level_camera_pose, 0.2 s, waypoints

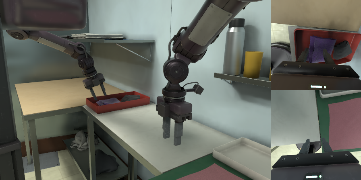R 112 295 598, 0 100 0, 48 0 -88, 42. L -203 321 1182, 30 94 17, 80 -35 49, 51. Base. Camera 388, 0 24 97, 100 0 0
R528574399500600500548500412042 L449580545530594517580465549051 B500500500

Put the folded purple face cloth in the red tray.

R528574399499600500548500412042 L449581546530594517580466550051
